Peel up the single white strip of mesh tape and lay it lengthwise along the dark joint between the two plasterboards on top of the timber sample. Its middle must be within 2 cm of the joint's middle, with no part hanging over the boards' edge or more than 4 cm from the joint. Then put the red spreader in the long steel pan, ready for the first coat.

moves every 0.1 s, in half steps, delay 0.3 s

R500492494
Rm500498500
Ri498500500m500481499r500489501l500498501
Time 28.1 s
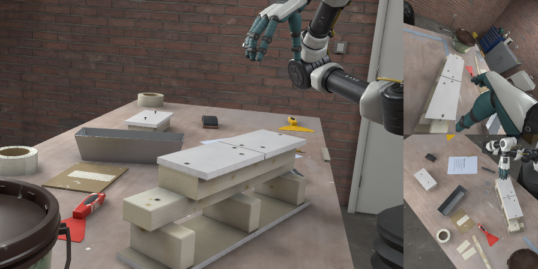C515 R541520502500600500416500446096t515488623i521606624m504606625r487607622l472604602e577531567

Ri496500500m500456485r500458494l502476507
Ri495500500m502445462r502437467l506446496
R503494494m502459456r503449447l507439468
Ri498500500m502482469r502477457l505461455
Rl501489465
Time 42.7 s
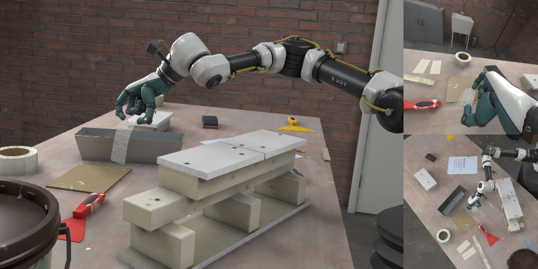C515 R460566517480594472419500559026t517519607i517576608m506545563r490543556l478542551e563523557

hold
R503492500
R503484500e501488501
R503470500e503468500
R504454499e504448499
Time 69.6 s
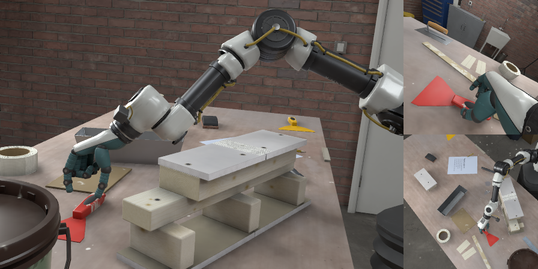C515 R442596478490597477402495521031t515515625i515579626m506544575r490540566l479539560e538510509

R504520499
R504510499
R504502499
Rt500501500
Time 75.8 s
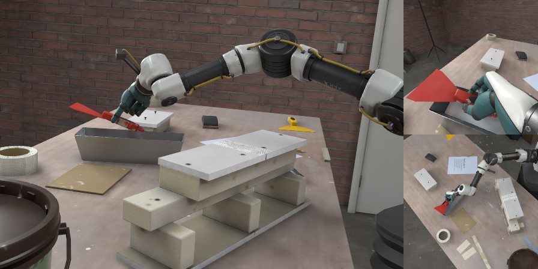C515 R442577575444583500501501600013t516526624i515562625m507545563r490543556l478542551e550521543

R507548499500502506500
R506532497t502524492i504476490
R506522497t502515496i503484495m500500499
R504516499i503485495
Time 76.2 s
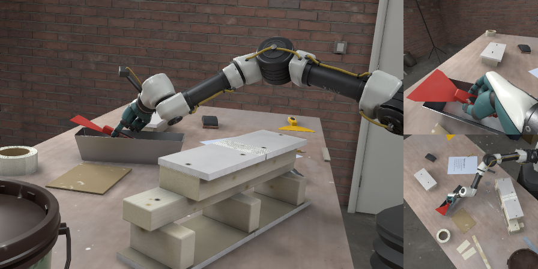C515 R442589575440580501503500600013t516526624i515562625m507545563r490543556l478542551e549526544

R504514499
R504510499m500500501
hold
R507498499t501517496i502483494
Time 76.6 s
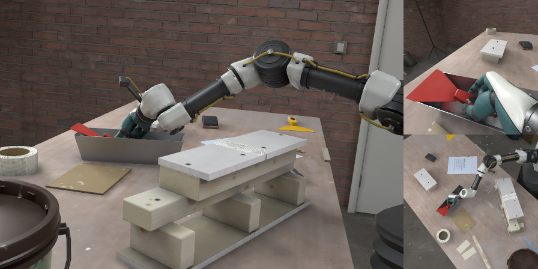C515 R442594575439579501503500600014t516525624i516562626m507545562r490543556l478542551e548527542

Rt502520495i503480493
Rt502523494i503477491
Rt503526492i504474489
Rt503529490i505472487
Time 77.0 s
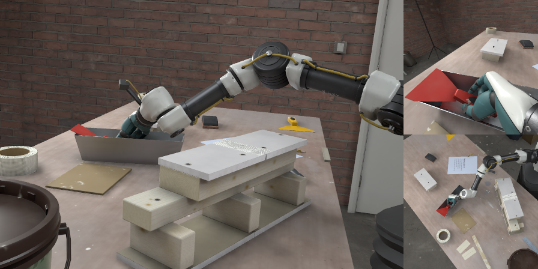C515 R442595575439579501503500600014t516525624i516562626m507545563r490543556l478542551e547527542

Rt503532488i506469485
R506492497
hold
hold
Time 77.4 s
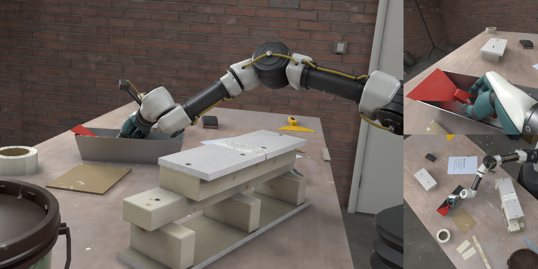C515 R442595575439580501503500600013t516525625i515562625m507545563r490543556l478542551e547527542

hold
Rt501516496i502484495
Rt500499500i500499500
Rt500498500i500502500
Rt500496500i500504500
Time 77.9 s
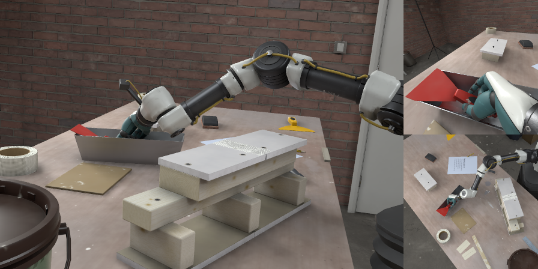C515 R442595575439580501503500600013t516525625i516562626m507545563r490543556l478542551e548527542

Rt500495499i500508499m500500502r500499502l500499501
Ri500508499m500501504r500496504l501498505
Rt499497500i500504500m500498507r500499505l500499504
Rm500498508r500499503l501498504
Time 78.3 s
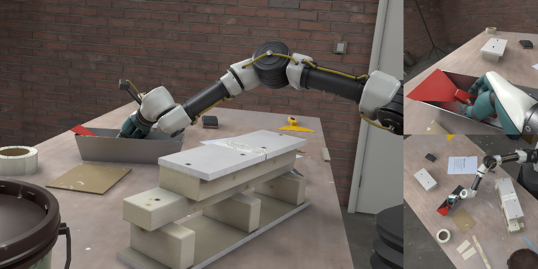C515 R442595575439580501503500600019t516522624i515567626m507545563r490543556l478542551e548527542

R506486497t499504500i500498500m499499507r500500506l501499505
R506470497t500512498i501490498m500500502r500499503l501499503
R507446496t500502500i499500500m500500502
R506424497500500497500r500500502l500500501
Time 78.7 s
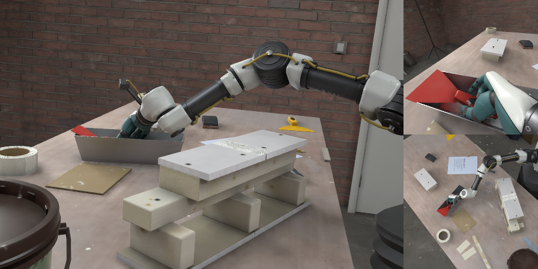C515 R442594575439580501503500600021t515521624i515570626m506543572r490541562l479539556e548527542

R507408493500498494500
R511398488500496492500i500502500
R518398478499492490500
R524400473499488490500
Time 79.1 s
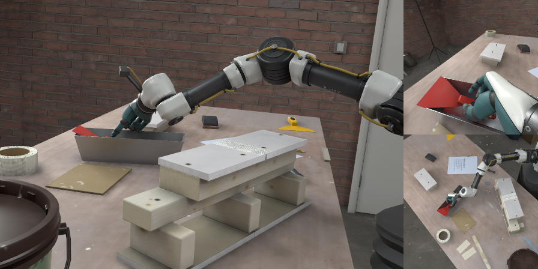C515 R442581574441581501502500600018t515523624i515570625m507543574r490540565l479539559e551523545

R525416472500488492500
R522436477500490494500
R515458484500494497500
R507480493500496497500
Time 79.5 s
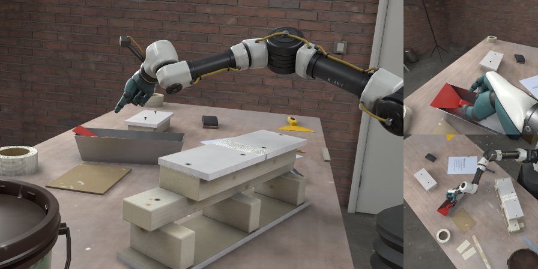C515 R445563570446584497496500600019t515523624i515570625m507543574r490540566l479539559e556517548

hold
hold
hold
hold
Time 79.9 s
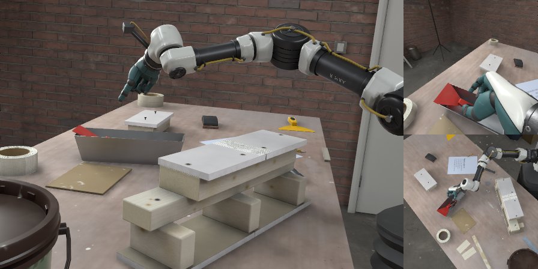C515 R447558568448585496492500600019t515523624i515570625m507543574r490540566l479539559e557515548

hold
hold
hold
hold
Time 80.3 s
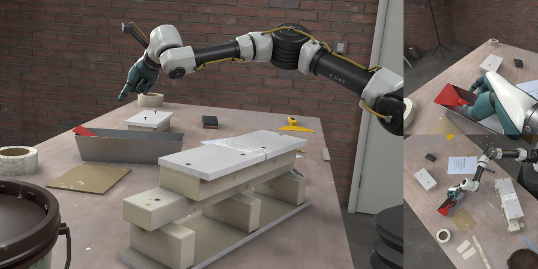C515 R447558568448585496492500600019t515523624i515570625m507543574r490540566l479539559e557515548

hold
hold
hold
hold
